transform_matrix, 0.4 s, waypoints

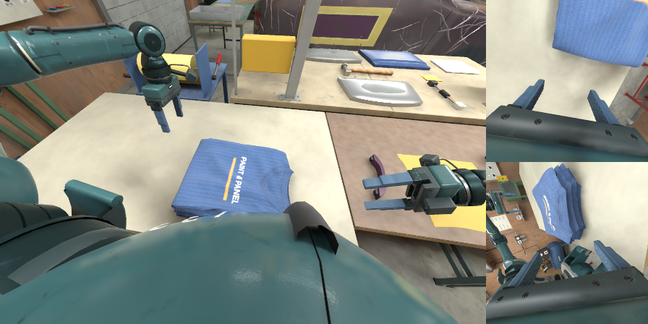R 353 -205 997, -14 85 -51, 9 -50 -86, 100. L 436 367 1013, -12 -1 -99, -98 -14 12, 84. Base. Head 18 52. Camera 101 23 1340, 59 19 -79, 31 -95 0
right matrix: 0.986 0.086 -0.140 0.353 0.164 -0.501 0.850 -0.205 0.003 -0.861 -0.508 0.997; gripper: 0.100
left matrix: 0.142 -0.983 -0.116 0.436 -0.990 -0.142 -0.010 0.367 -0.007 0.117 -0.993 1.013; gripper: 0.084
base: 0.000 0.000 0.000
head: 0.313 0.908

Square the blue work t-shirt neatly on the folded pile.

right matrix: 0.986 0.095 -0.134 0.365 0.165 -0.548 0.820 -0.218 0.005 -0.831 -0.557 1.011; gripper: 0.107
left matrix: 0.143 -0.989 -0.044 0.391 -0.990 -0.143 0.002 0.412 -0.009 0.043 -0.999 1.013; gripper: 0.110
head: 0.312 0.906
